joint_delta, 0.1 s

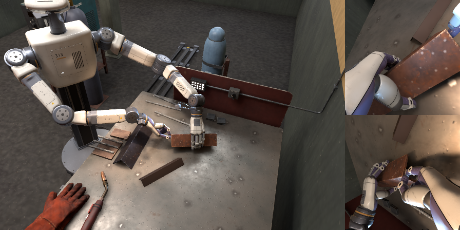R joints 54 -12 -78 58 32 -30 169, 582 324 121, 25 97 0, 44 -12 -89, 0, tips 33 78 94, 28 107 122, 5 41 64, -10 38 59, -22 37 55. L joints 52 46 -54 52 92 -50 -41, 667 407 36, -2 -5 -100, -87 50 -1, 85, tips 15 -1 125, 21 -106 124, 4 -96 125, -12 -101 121, -28 -105 101. Torso joints 637. Base. Camera 1371 -238 1091, -60 43 -68, 57 82 2

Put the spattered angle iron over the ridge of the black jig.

R498504501509493497504500t500500500i500500500m500500500r500500500l500500501 L499511498523493504514485t500457495i500521505m500515499r500508501l500500500 B500500500
